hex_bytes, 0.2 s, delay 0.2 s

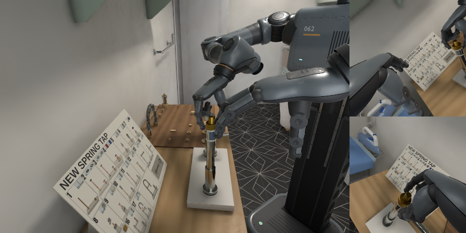R 89 283 550, 6 97 -22, -97 0 -25, 26, tips 17 17 123, 26 76 125, 6 44 75, -13 40 67. L 127 183 299, -24 97 10, 89 26 -38, 96, tips 17 13 122, 29 -106 123, 6 -107 125, -18 -107 121. Base. Camera 570, -3 42 91, 100 6 0

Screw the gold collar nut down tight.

7F781D8028FE7ED39CB98800800800800800800800800800800800800800800800800800800000800800800800800800800800800800800800800800800
